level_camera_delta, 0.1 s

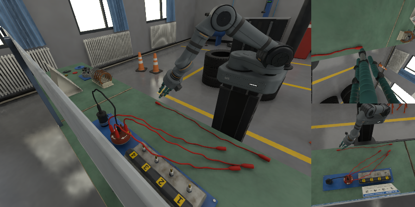R 8 495 816, -40 82 41, -92 -34 -20, 32. Base. Camera 619, -4 57 82, 100 7 0

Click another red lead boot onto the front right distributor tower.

R501529520515493504500 B500500500
